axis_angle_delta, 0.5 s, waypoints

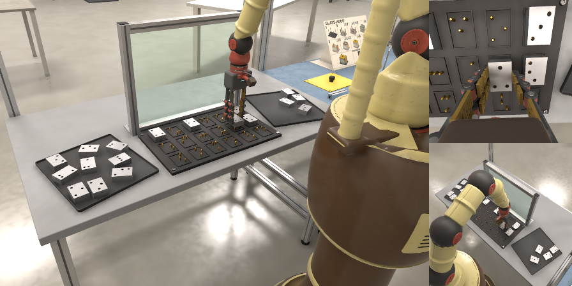R 511 241 63, 0 0 -100, 28 -96 0, 41. Base. Camera -526 680 648, 80 -28 -54, -31 -95 4

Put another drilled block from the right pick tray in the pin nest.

position: 0.0 0.0 -1.9; rotation: -0.97 0.17 -0.15 0.2; gripper: 3.1
base: 0.0 0.0 0.0
